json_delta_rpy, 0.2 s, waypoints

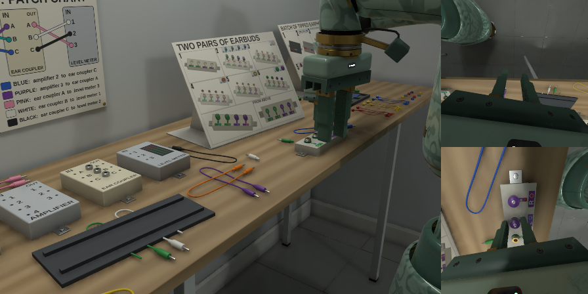R 404 -58 42, -1 1 -100, -100 8 1, 26. L 308 426 189, -1 0 -100, 45 89 0, 29. Base. Camera 211 1090 405, 38 -86 -35, -92 -40 0

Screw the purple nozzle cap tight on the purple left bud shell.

{"right": {"position": {"x": 0.4, "y": 0.1, "z": 0.6}, "rotation": {"roll": 0.0, "pitch": 0.0, "yaw": -0.1}, "grip": 0.09}, "left": {"position": {"x": 0.0, "y": 0.1, "z": -0.1}}}
